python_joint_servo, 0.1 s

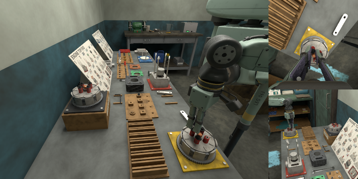R joints -77 108 70 135 -117 -90 34, 536 22 109, 0 0 -100, -100 9 0, 12. Torso joints 595. Base. Camera 903 116 431, -58 -64 -51, -75 67 1
arm.servo_j([-1.343, 1.892, 1.230, 2.353, -2.036, -1.576, 0.590])
arm.gripper.move(0.012)
torso.move(0.595)
base.move(0.000, 0.000, 0.000)

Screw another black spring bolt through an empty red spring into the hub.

arm.servo_j([-1.346, 1.899, 1.234, 2.352, -2.039, -1.567, 0.088])
